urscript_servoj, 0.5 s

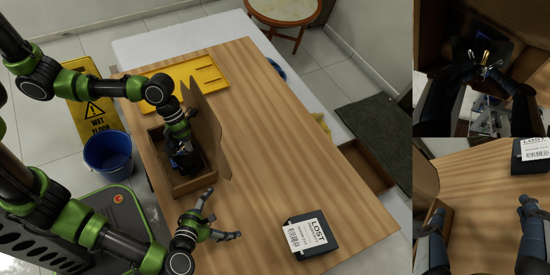R joints 50 -13 91 71 -95 16, 450 -345 924, 84 11 -53, 2 -99 -17, 126, tips 0 -75 146, 12 74 147, -12 74 147. L joints -36 4 96 25 -68 141, 432 -92 939, 0 0 -100, 29 -96 0, 28, tips 0 23 144, 12 -22 147, -12 -21 147. Torso joints 768. Base. Camera 252 -547 1775, 28 45 -85, 88 -47 4
servoj([0.8722, -0.2183, 1.5923, 1.2417, -1.6531, 0.2837]) # right
rq_move(0) # right
set_thumb([0.000, -0.075, 0.146]) # right
set_index([0.012, 0.074, 0.147]) # right
set_middle([-0.012, 0.074, 0.147]) # right
servoj([-0.6359, 0.0785, 1.6701, 0.4301, -1.1880, 2.4568]) # left
rq_move(199) # left
set_thumb([0.000, 0.023, 0.144]) # left
set_index([0.012, -0.022, 0.147]) # left
set_middle([-0.012, -0.021, 0.147]) # left
set_torso([0.768])
set_base([0.000, 0.000, 0.0000])

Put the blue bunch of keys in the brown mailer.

servoj([-0.6371, 0.0799, 1.5159, 0.4613, -1.0485, 2.3836]) # left
rq_move(229) # left
set_thumb([0.000, 0.017, 0.142]) # left
set_index([0.012, -0.015, 0.145]) # left
set_middle([-0.012, -0.016, 0.145]) # left
